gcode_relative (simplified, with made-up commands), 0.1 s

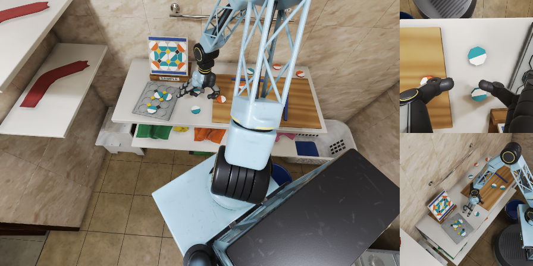R 540 -204 66, 0 5 -100, 66 75 4, 50, tips 0 -38 160, 30 125 157, 0 36 162, -30 123 159. Camera -5 168 853, 40 -26 -88, -55 -84 0

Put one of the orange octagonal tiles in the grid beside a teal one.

G91 G1 X-7.9 Y-20.7 Z-5.9 A-0.1 B-0.1 C-6.9 S50.4
